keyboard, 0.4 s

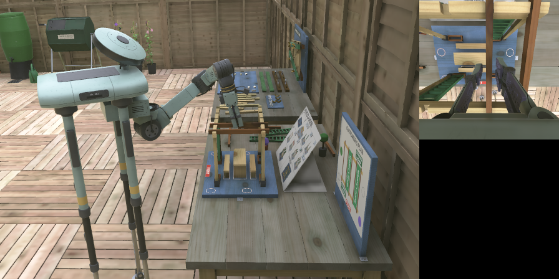R 96 662 1744, 24 97 -2, -6 0 -100, 27. Base. Camera 962, -2 39 92, 100 4 0

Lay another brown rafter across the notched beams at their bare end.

> a1 r5 z3
